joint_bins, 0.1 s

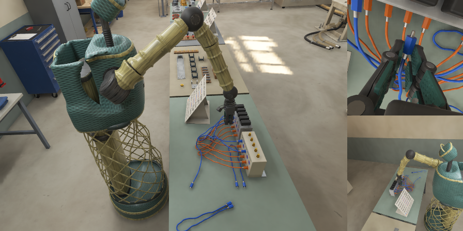R joints 127 -16 -5 105 34 -22 -16, 732 -148 154, 6 -2 -100, -9 -100 1, 15. Torso joints 834. Base. Camera 307 -1196 1141, 4 76 -65, 99 -10 -5

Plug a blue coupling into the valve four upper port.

124 128 128 125 129 129 128 0 128 128 128 128
